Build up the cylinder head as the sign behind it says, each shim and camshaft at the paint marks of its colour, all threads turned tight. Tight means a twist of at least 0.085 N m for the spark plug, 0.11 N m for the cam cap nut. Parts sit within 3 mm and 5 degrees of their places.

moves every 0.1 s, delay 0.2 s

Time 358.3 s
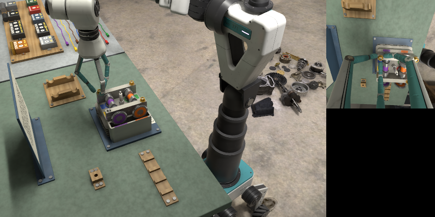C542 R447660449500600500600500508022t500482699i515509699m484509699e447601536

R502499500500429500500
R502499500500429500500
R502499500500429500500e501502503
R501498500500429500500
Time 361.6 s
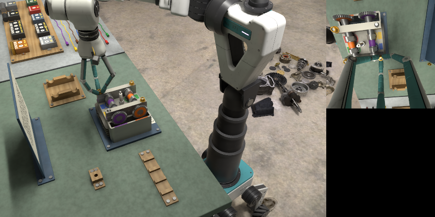C542 R447660449501600500405501530009t500490699i510504699m491507699e446604536

R501498500500576500500e501496502
R502498500500577500500
R501498500500577500500t500516494i477490490m519486491
R502498500500576500500t500518493i475489488m522484489e501497502
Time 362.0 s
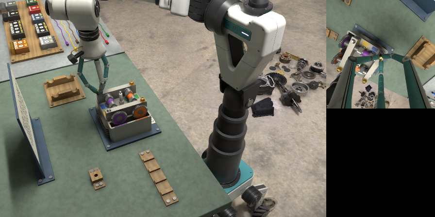C542 R447660449500600500463500593008t500490698i510504699m492507699e446603536

R502498500500576500500t500519492i474489487m523483488
R502498500500576500500
R502498500500576500500i474489488e501497502
R502498500500576500500
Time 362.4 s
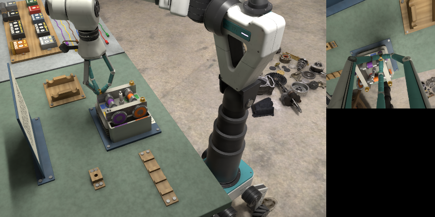C542 R447660449500600500540500592008t500490698i510504699m492507699e446602536

R502498500500576500500
R502498500500577500500e501497502
R502498500500577500500
R502498500500576500500
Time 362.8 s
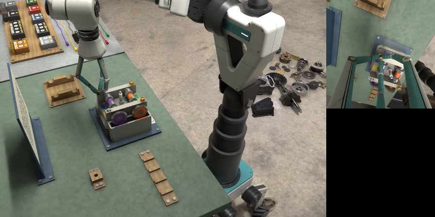C542 R447660449500600500599500516008t500490698i510504699m491506699e447601537

R502498500500576500500e501497501
R502498500500576500500
R502498499500576500500
R502498499500572500500e501496502
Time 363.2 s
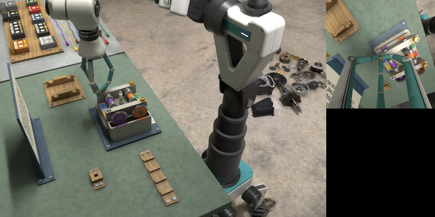C542 R447660449500600500574500433008t500490698i510504699m491506699e447600537

R502498499500552500500
Rt500516494i478491490m520486490
Rt500513496i481493493m517488493
R501498500500503500500m517488492
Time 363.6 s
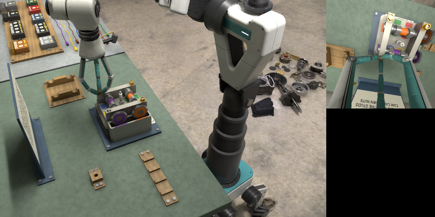C542 R447661449500600500514500401008t500490698i510504699m491506699e447598537

hold
hold
R502498499500497500500t500507498i490496497m509494497
R502498499500491500500t500499500i499500500m500499500
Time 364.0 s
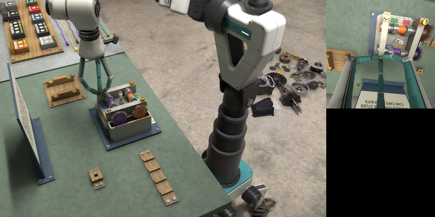C542 R447660449500600500505500400009t500490699i510505699m491506699e447598537

R502498499500472500500t500499500i501500500m499500500
R501499500500451500500t500499500i501501500m499501500
R501499500500437500500t500499499i502501499m499502499
R501499500500431500500t500498500i502501500m498502500e500504501
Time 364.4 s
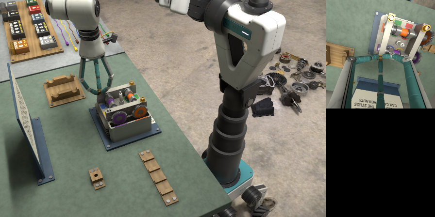C542 R447660449500600500523500403012t500487699i511506700m489506700e447598537

R502499500500429501500t500497500i503501500m498502500
R502499500500429501500i502501500m498501500
R502499500500429501500
R501499500500429500500t500499500i501501500m499500500e500503501
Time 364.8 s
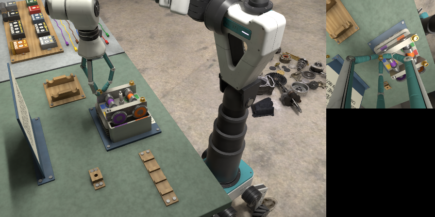C542 R447660449500600500586500449018t500485699i513507700m487509700e447600537

R502499499500428500500m499500500
R502498499500428500500
R502498499500428500500t500499500
R501499500500428501500e501501503
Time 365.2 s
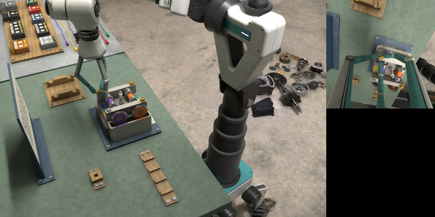C542 R447661449500600500596500529021t500483699i515508699m486509699e447601536

R501499500500429501500
R502499500500429500500
R502499500500429500500
R501499500500428500500
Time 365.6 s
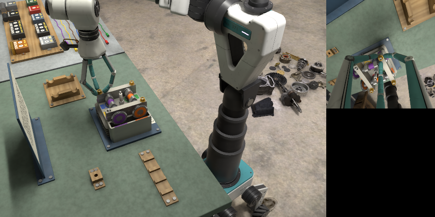C542 R447660449500600500542500591021t500483699i515508699m485509699e446601536

R501499500500428500500
R502499500500428500500e500503502
R502499499500429500500
R501499499500429500500
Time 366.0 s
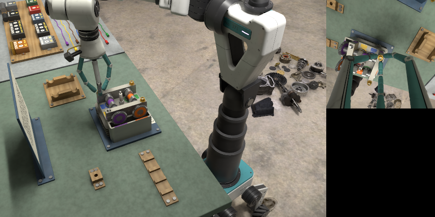C542 R447660449500600500461500592021t500483699i515508699m485509699e446603536

R501498499500429500500
R502498500500428500500e501501504
R502499500500428500500
R502499500500428500500
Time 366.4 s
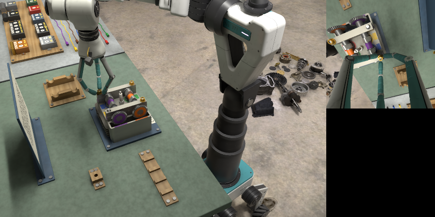C542 R447660449500600500409500542021t500483699i515508699m485509699e446604536

R502499500500429500500
R501499500500432500500
R502499500500452500500
R502499500500474500500
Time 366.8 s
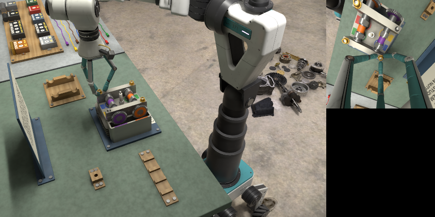C542 R447660449500600500412500452021t500483699i515508699m485509699e446604536

hold
R501498499
hold
hold
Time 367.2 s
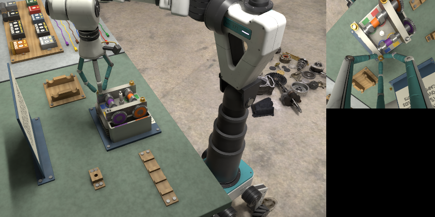C542 R447660449500600500432500426021t500483699i515508699m485509699e446605536

Rt500504500i496498500m504497500
hold
Rt500504500i496498500m504497500
Rt500500501i499500500m501500500
Rt500510496i486492494m513492494
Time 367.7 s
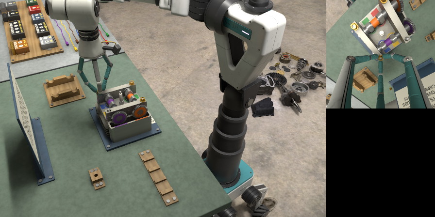C542 R447660449500600500432500426014t500486699i512506700m488507700e446605535

Rt500522490i471483485m529483485
Rt500532484i459477475m541477475
Rt500532485i458476474m542476474
R502498500500513500500t500535482i454472469m547474469
R501498500500536500500t500537481i452471466m550472466e501497503
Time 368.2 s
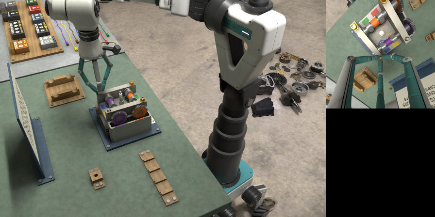C542 R447661449500600500432500426007t500490697i509506698m491505698e446605535

R501498500500557500500m549472466
R502498499500569500500i450473466
R502498499500573500500i448477466m544469467
R502498497500575500500t500536482i445484467m534465472e501496503
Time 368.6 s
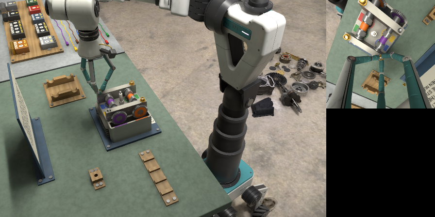C542 R446661449500600500408500462007t500491697i512501698m496508698e446605536

R500498494500575501500t500532485i459492479m513478488
R499498495500575501500t500526489i466497486m506482493
R498498498500566501500t500497503i505514506m473506511
R497499500500543501500m473506511
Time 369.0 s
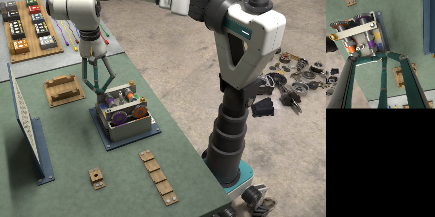C542 R448660449501600500411500545014t500493696i506487693m520503688e446603536

R497501502500521500500m476505509
Rt500496502i500510503m482504507
Ri498505501m481504507
Ri497504500m478506508
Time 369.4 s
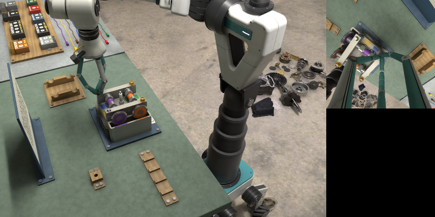C542 R447659448500600499442500582006t500490699i513499699m504502694e446603536

R503503502i497503499m477507508
Rm477509509
R501499500500500500500i499501500m480508507
Rt500502499m479509507
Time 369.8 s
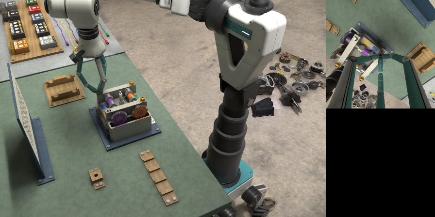C542 R446659448500600499443501582005t500488700i510505699m497501696e446603536

R502500501m479509507
Rm480510507
Rm480510506
Rt500499500m479510506
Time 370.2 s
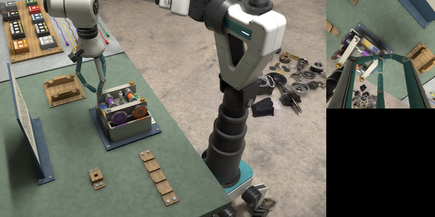C542 R446659448500600499444501583006t500490699i510505700m494503698e446603536

Rt500494500i505503500m473514505
Rt500489500i509506500m467518504
Rm465519504
Ri505503500m472516503
Rm509496498
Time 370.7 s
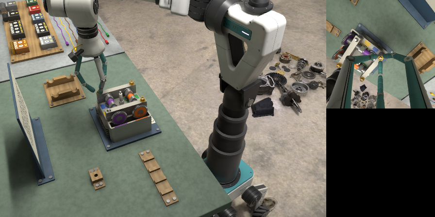C542 R446659448500600499444501583032t500482699i516509700m473514702e446603536

Rm520490497
Rm519490498
hold
hold
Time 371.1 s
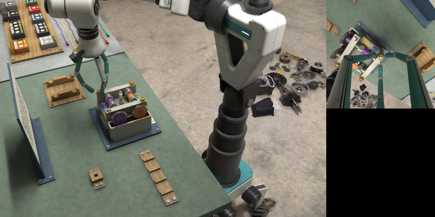C542 R446659448500600499443501582034t500479699i519511700m475514700e446603536

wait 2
R502495499
R502492499501500500500
R502489499
R502489500
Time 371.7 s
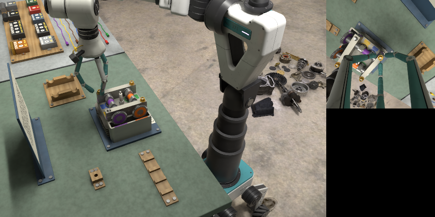C542 R446659448500600499443501582030t500479699i519511700m481511700e446603536

hold
hold
hold
R501498499
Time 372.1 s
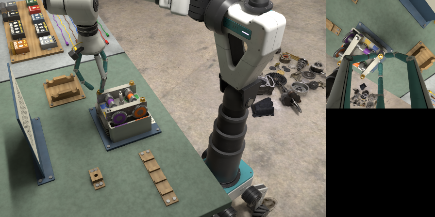C542 R446656448500600500443500582030t500479699i519511700m481511700e446602535

hold
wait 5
R502509500500497501500i499500500m501500500
R502517501500494501500t500507498i491495497m510495497
R502517501500492500500t500502500i498499500m503499500
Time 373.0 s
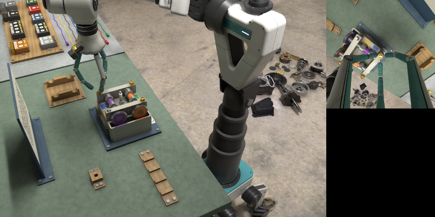C542 R446656448500600500443500582030t500479699i519511700m481511700e446601535

R502509501500490500500t500504499i495497498m506497498
R502502501500483500500t500512496i484491494m516491494
R502499500500476500500t500501500i498499500m502498500
R502499500500480500500t500507498i490494497m511494496
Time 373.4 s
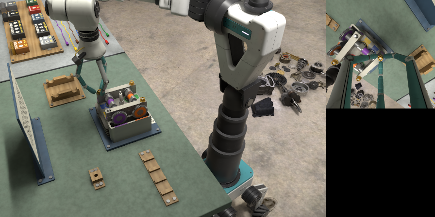C542 R446661449500600500435500576018t500483698i513508698m487507698e446604536

R502499499500488500500t500494503i507503503m494504502
Ri507504502m493505502
Rt500494503i508504503m492505503
Rt500499501i503502501m497502501
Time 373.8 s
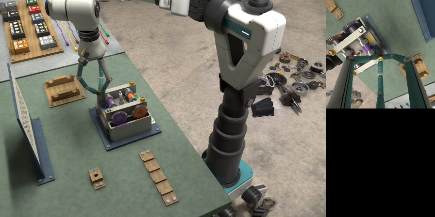C542 R447661449500600500421500561015t500485698i512507698m488506698e446604536

Rt500501500i499500500m501499500
Rt500507499i494497499m506497499
Rt500507499
Ri495497500m505497500
Rt500504498i495497498m505497498
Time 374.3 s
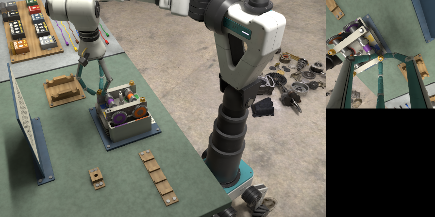C542 R447661449500600500420500561021t500484700i515509700m485509700e446604536

Rt500507498i492495497m508495497
Rt500508498i491495497m510494496
R501498500500502500500t500508498i491495497m510493496
R501498500500507500500t500509497i490494496m510493496
R502498500500510500500t500510496i489493495m511492495
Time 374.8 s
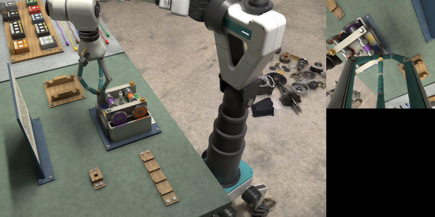C542 R447661449500600500420500561010t500489699i510506699m490506699e446604536

R502498500500510500500t500512496i487493495m513492495
R502498500500509501500t500512495i486492494m514491494
R501498500500508501500t500513495i484492493m515490493
R501498500500507500500t500514495i483491493m515488493
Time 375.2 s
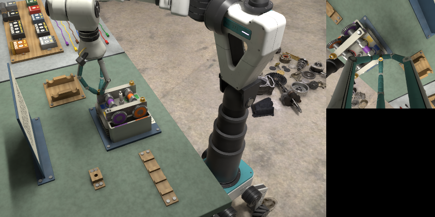C542 R447661449500600500427500568009t500489699i510505699m491507699e446604536

R501498500500507500500t500515494i481491492m516487492
R501498500500507500500t500516494i480490492m518487492
R502498500500507500500t500518493i479489491m519486491
R502498500500507500500
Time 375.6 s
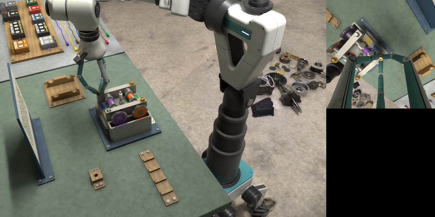C542 R447661449500600500432500574008t500490699i510505699m491506699e446604536

R502498500500507500500
R501498500500507500500e501497502
R501498500500507500500
R501498500500507500500t500517493i480490491m518487491
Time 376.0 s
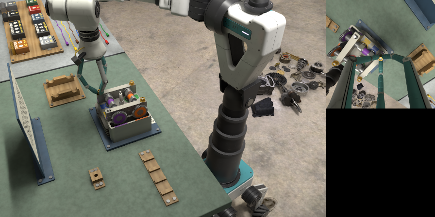C542 R447661449500600500440500580008t500490699i509505699m491506699e446604536

R502498500500507500500t500517494
R502498500500507500500
R502498500500507500500m518486491
R502498500500507500500
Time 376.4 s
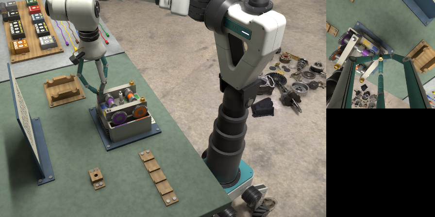C542 R447661449500600500446500584008t500490699i509505699m491506699e446603536

R502498500500507501500
R502498500500507501500
R501498500500507500500
R501498500500505500500t500516494m517486492
